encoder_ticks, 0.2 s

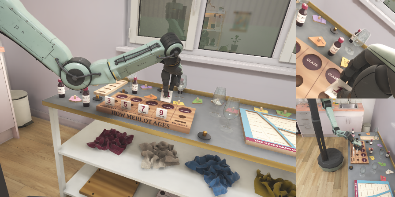R joints 80 40 76 33 -94 -51, 313 -630 142, 3 0 -100, 94 -35 3, 6, tips 19 43 148, 30 68 149, 7 68 150, -13 52 68. Torso joints 585. Base. Camera -503 -514 436, 92 -3 -38, 0 -100 8
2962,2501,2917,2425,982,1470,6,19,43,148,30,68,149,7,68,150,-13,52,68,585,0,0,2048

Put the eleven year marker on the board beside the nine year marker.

3003,2551,2808,2436,1014,1405,0,21,63,140,29,58,146,7,58,144,-13,52,68,585,0,0,2048
